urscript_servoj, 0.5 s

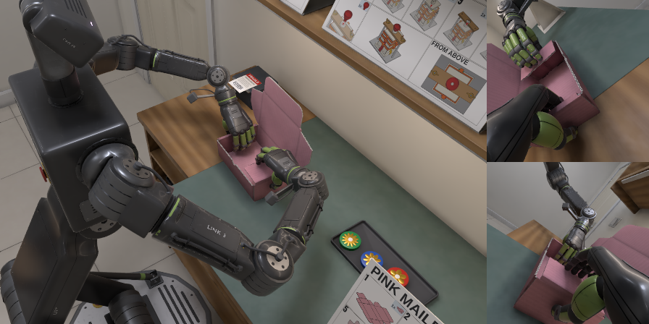R joints 49 41 -66 82 129 -51 -83, 464 -66 869, 1 50 -86, 2 86 50, 62, tips 15 7 124, 21 84 125, 4 85 125, -12 85 122, -28 87 109. L joints 57 41 -75 83 101 -56 -63, 468 121 816, 1 -5 -100, 1 100 -5, 5, tips 15 -35 124, 21 -55 125, 4 -55 124, -13 -60 121, -28 -63 109. Torso joints 442. Base. Camera -70 -857 1893, 35 60 -72, 86 -51 -1
servoj([0.8488, 0.7185, -1.1508, 1.4399, 2.2463, -0.8950, -1.4478]) # right
rq_move(90) # right
set_thumb([0.015, 0.007, 0.124]) # right
set_index([0.021, 0.084, 0.125]) # right
set_middle([0.004, 0.085, 0.125]) # right
set_ring([-0.012, 0.085, 0.122]) # right
set_little([-0.028, 0.087, 0.109]) # right
servoj([0.9911, 0.7112, -1.3091, 1.4565, 1.7697, -0.9812, -1.0977]) # left
rq_move(241) # left
set_thumb([0.015, -0.035, 0.124]) # left
set_index([0.021, -0.055, 0.125]) # left
set_middle([0.004, -0.055, 0.124]) # left
set_ring([-0.013, -0.060, 0.121]) # left
set_little([-0.028, -0.063, 0.109]) # left
set_torso([0.442])
set_base([0.000, 0.000, 0.0000])

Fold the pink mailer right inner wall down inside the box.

servoj([0.8645, 0.7119, -1.1731, 1.4461, 2.2170, -0.8812, -1.4159]) # right
rq_move(127) # right
set_thumb([0.016, 0.011, 0.124]) # right
set_middle([0.003, 0.084, 0.126]) # right
servoj([0.9854, 0.7062, -1.3125, 1.4466, 1.7661, -0.9764, -1.1042]) # left
rq_move(254) # left
set_thumb([0.015, -0.046, 0.121]) # left
set_index([0.021, -0.054, 0.124]) # left
set_middle([0.005, -0.052, 0.122]) # left
set_base([0.000, 0.000, 0.0001])
